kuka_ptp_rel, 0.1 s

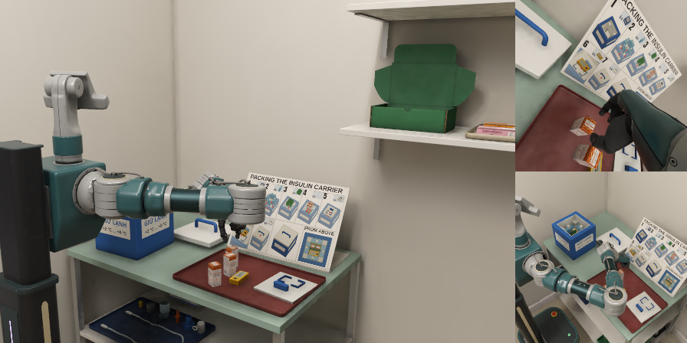R joints 90 67 -97 127 48 -79 74, 492 -231 113, -2 -11 -99, 98 -17 0, 24, tips 14 20 124, 15 74 126, 6 44 74, -10 40 66, -21 39 60. Torso joints 624. Base. Camera -716 -1089 677, 83 52 -22, 54 -84 2

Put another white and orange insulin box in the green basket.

PTP_REL {A1 -0.85, A2 -0.14, A3 -0.56, A4 -0.22, A5 -1.24, A6 0.73, A7 0.95}
GRIP(25.4)
SET_torso({t1 1.3})
